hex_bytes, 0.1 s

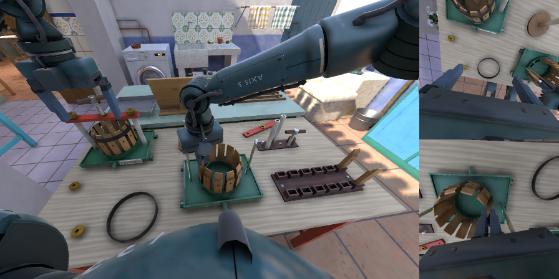R -23 339 271, 0 100 -2, -92 -1 -38, 6. L -293 190 295, -1 100 -2, 99 1 14, 110. Base. Head 7 43. Camera 509, 0 68 73, 100 0 0

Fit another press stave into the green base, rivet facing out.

801801820800800800FFE800800800800800800000800800800800800
